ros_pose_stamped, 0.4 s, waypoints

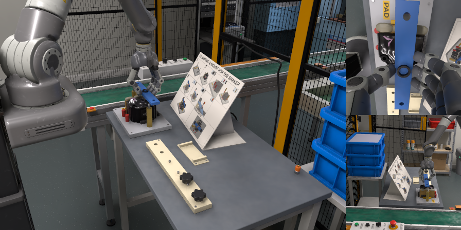R 496 286 963, 0 0 -100, 100 -7 0, 30, tips 0 -27 175, 30 26 178, 0 27 178, -30 27 178. Camera -8 -848 1489, 44 77 -46, 87 -49 1
pose: {position: {x: 0.4957, y: 0.2863, z: 0.9628}, orientation: {x: -0.733, y: -0.680, z: 0.001, w: 0.001}}
gripper: {position: 0.0301}
thumb: {thumb_x: 0.0000, thumb_y: -0.0269, thumb_z: 0.1748}
index: {index_x: 0.0303, index_y: 0.0265, index_z: 0.1780}
middle: {middle_x: 0.0000, middle_y: 0.0265, middle_z: 0.1780}
ring: {ring_x: -0.0303, ring_y: 0.0266, ring_z: 0.1780}

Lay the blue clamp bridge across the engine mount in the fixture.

pose: {position: {x: 0.4903, y: 0.3201, z: 0.9573}, orientation: {x: -0.733, y: -0.681, z: -0.002, w: 0.002}}
gripper: {position: 0.0154}
thumb: {thumb_x: 0.0000, thumb_y: -0.0050, thumb_z: 0.1669}
index: {index_x: 0.0303, index_y: 0.0142, index_z: 0.1747}
middle: {middle_x: 0.0000, middle_y: 0.0142, middle_z: 0.1746}
ring: {ring_x: -0.0303, ring_y: 0.0143, ring_z: 0.1745}
